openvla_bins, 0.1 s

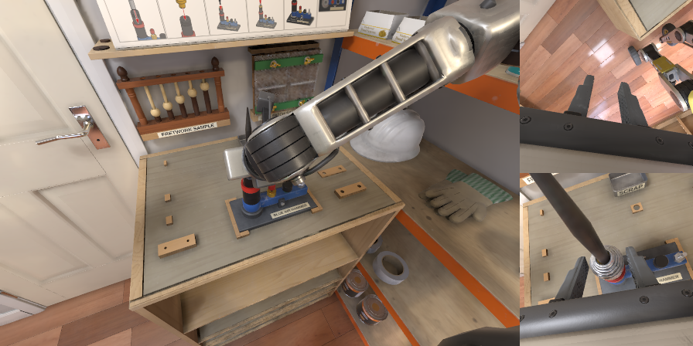R -22 -18 431, -21 4 98, 96 -19 22, 54. L -363 89 241, 0 72 70, 85 37 -38, 35. Base. Head -13 44. Camera 470, 0 -72 -69

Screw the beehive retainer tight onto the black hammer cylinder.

128 128 128 128 104 104 124 128 128 128 128 128 128 81 128 128 128 128 128
